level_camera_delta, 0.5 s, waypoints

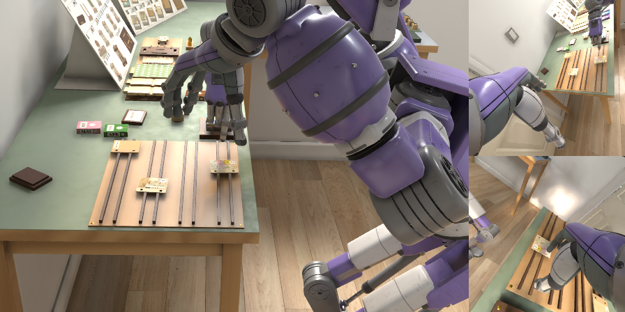R 1 611 1209, 0 100 -1, 2 -1 -100, 41, tips 14 8 124, 15 85 125, 6 43 74, -10 40 66. L -17 353 720, 1 100 1, 68 0 -73, 96, tips 15 12 123, 21 -106 124, 4 -106 125, -13 -107 122. Base. Camera 676, 2 49 87, 100 -4 0

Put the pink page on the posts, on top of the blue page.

R506519422499498500501t500500500i500500500m500500500r500500500 L500500500 B500500500
